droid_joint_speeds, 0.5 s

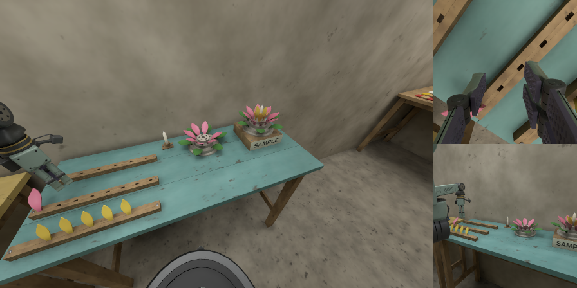R joints -83 105 86 72 76 98 52, 648 428 939, 0 -1 -100, -68 -73 1, 40. Torso joints 611. Base. Camera 238 -20 1349, 74 -18 -65, -24 -97 0

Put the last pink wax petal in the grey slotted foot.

[0.03, 0.08, 0.15, -0.17, -0.09, -0.07, -1.80, 0.66, 0.000, 0.000, 0.000, 0.000]
